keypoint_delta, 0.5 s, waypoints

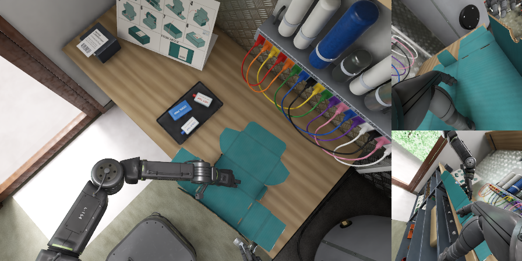R 187 1037 -256, -9 95 30, -25 -31 92, 81, tips 13 -10 103, 20 88 105, 6 90 105, -8 34 56, -18 33 50. L 114 1046 24, 2 100 0, -99 1 15, 81, tips 14 7 103, 20 -90 104, 4 -94 105, -8 -34 55, -18 -33 51. Base. Camera 1059, 0 98 22, 100 0 0

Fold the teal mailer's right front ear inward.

R529510549500499499501500499t500500500i499501499m500500500r500500500l500500500 L500510501502498499493501500t500499500i500500500m501502501r500500500l500500500 B500500500
